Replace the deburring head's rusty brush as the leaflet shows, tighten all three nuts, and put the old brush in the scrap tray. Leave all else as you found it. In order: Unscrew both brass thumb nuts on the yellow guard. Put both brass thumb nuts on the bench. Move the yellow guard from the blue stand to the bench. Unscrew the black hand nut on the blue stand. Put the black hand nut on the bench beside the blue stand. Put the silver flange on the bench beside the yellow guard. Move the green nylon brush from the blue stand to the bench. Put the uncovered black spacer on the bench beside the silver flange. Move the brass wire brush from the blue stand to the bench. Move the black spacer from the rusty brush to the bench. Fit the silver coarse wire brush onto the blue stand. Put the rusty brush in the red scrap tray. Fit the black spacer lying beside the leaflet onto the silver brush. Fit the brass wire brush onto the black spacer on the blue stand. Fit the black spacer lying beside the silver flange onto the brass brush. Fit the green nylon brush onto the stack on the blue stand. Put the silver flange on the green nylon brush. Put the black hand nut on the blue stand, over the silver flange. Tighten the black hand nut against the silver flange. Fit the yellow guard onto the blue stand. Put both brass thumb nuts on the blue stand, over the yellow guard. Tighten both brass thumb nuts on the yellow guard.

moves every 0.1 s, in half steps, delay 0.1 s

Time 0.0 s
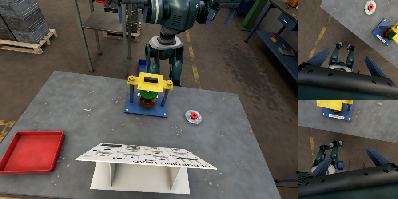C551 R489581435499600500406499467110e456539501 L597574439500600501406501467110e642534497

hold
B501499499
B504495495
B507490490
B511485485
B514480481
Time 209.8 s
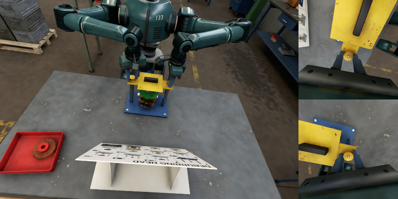C551 R494626382500600500408500460029e424574408 L542627380500600500500500600029e610566411

hold
hold
R500500500500546500500 L499500501500546500500
R500500500499590501500 L499500501500590500500
R500500500499606501500e501480504 L499500501500608500500
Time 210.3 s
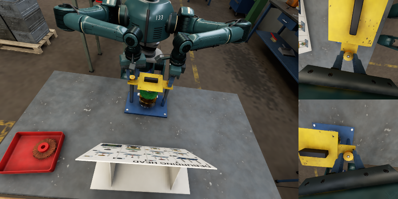C551 R494626382500600500402500482029e424573408 L542627380500600500522500597029e610567411

R500500500499608501500 L500500503500610500500
R500500500500608503500 L500500503499610499500
R501500501501610501500 L500500503499610499500
R501500501501608501500e506478506 L500500503500610500500e500508497
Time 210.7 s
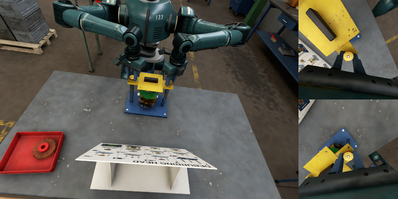C551 R494626382500600500419500558029e424570409 L542627379500600500586500552029e611570410

R501500501501608501500 L501500504501610499500
R503500500501608501500 L501500504501610499500
R503500500501608501500 L501500504501610499500
R503500500500608503500 L501500504501610499500
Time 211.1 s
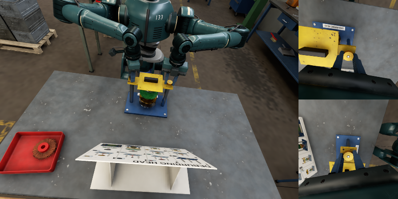C551 R494626382500600500486500599029e424566410 L542627379500600500597500474029e611573409

R501500499501608501500e510476507 L504500504500610497500e501506499
R501500499500610500500 L504500504500612497500
R503500497500610500500 L504500504500610497500
R503500497499608501500 L504500504500610497500
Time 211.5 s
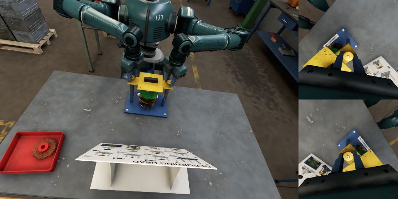C551 R494626382500600501562500579029e426561411 L542627380499600500548500412028e611575408

R503500497499608501500 L506500503500610497500e503506500
R503500497499608501500 L504500501500610497500
R503500497499608501500e514470511 L504500501500610497500
R501500496500610503500 L504500501499610499500
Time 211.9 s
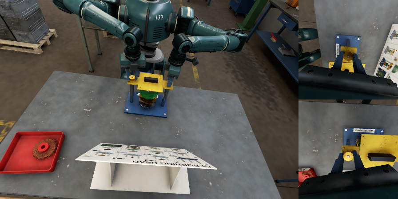C551 R494626382501600501599499510029e427557413 L542627380499600500470500405028e611577408

R501500496500608503500 L504500501499610499500
R500500497500608503500 L504500501499610499500e500502500
R500500497500608503500 L503500500499610499500
R500500497500610503500 L503500500499610499500
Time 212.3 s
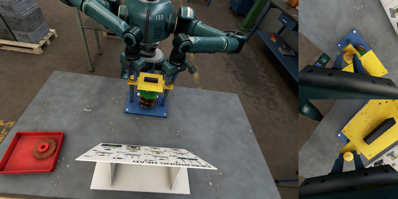C551 R494626382501600501577500436029e430551415 L542627380500600500411500455028e611579408

R500500497500608503500e527464516 L503500500499610499500
R500500497500608503500 L503500500499610499500
R500500497500602503510 L503500500499602499510
R500500497500566503508 L503500500501564499508
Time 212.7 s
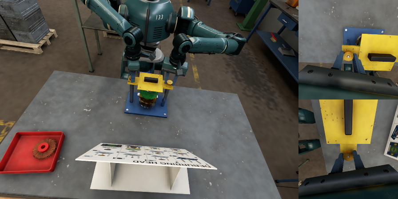C551 R494626382501600500498500400032e436543419 L542627380499600500409500541028e611582407

R500500500 L503500500501524499500
L499500499
R499500501500492500500 L499500499499492499500
R500500500501456499500 L500500500500456500500
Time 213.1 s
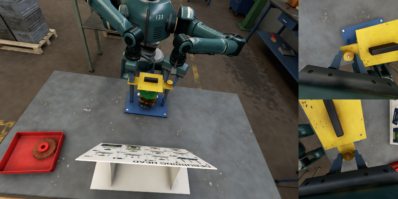C551 R494626382500600500488500401037e437542420 L542627380500600500414500551036e611582407

R500500500501418499500 L500500500500418500500e503492503
R500502500500398500500 L500500500500398500500
R500500500500394500500 L500500500500394500500
R500500500500394500500 L500500500499394501500e500488503
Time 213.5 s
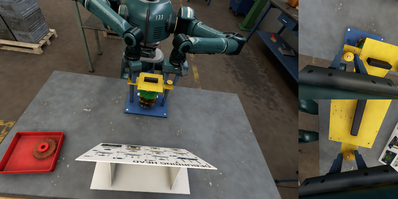C551 R494627382500600500547500411037e433546417 L542627380500600500400500493036e611581407

R499500499499394499500 L500500500499394501500
R500502500499394499500 L500500500500392500500
R500500500500394500500 L500500500501394501500
R500500500500396500500e492520491 L500500500501396501500e500488503
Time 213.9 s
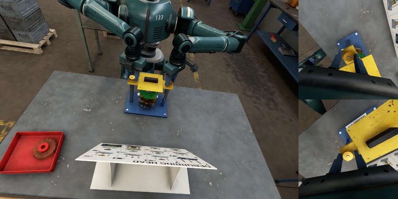C551 R494627382500600500595500470037e429553414 L542627380500600500435500424036e611579408

R500500500501394499500 L500500500500394500500
R499500501501394499500 L500500500500394500500
R500500500499396499500 L500500500499394501500
R500500500499394499500 L500500500499394501500
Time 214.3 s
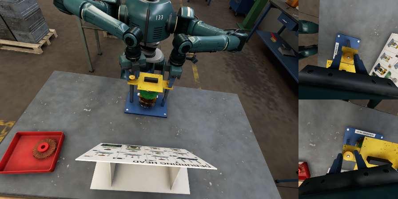C551 R494626382500600500584500555037e426559412 L542628380500600500517500401036e611577408

R500500500500394500500e496518493 L500500500500394500500e499486501
R500500500500394500500 L500500500501394501500
R500502500500394500500 L500500500500394500500
R500502500501396499500 L500500500500396500500
